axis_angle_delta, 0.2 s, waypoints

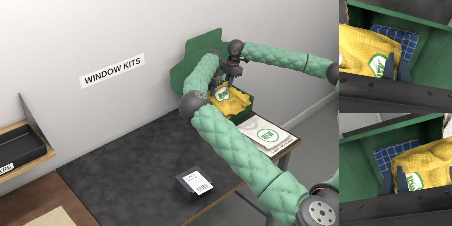R 931 -306 162, 5 9 -99, -100 -1 -5, 7. L 929 -180 160, 5 -8 -100, 100 2 5, 7. Base. Camera -202 983 1223, 63 -50 -59, -63 -78 -2

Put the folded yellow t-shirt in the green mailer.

right position: 0.9 0.0 -1.6; rotation: -0.36 -0.93 0.03 0.7; gripper: 0.5
left position: 0.8 0.0 -1.6; rotation: -0.34 -0.94 -0.01 0.9; gripper: 0.6
base: 0.0 0.0 0.0
